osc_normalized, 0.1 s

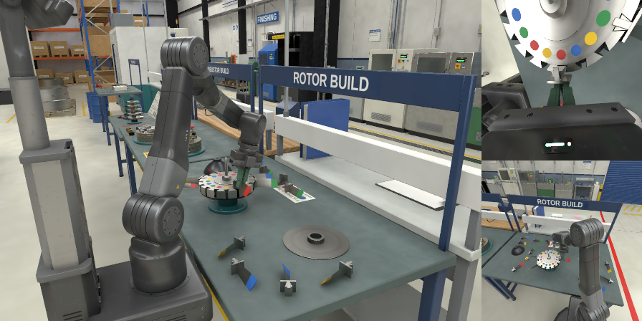R 404 246 137, -25 -1 -97, 97 1 -25, 5. Base. Camera -38 -854 593, 36 89 -29, 92 -38 -3

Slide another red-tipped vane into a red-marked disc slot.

[0.002, -0.006, -0.019, 0.000, 0.000, 0.000, 1.00, 0.000, 0.000, 0.000]
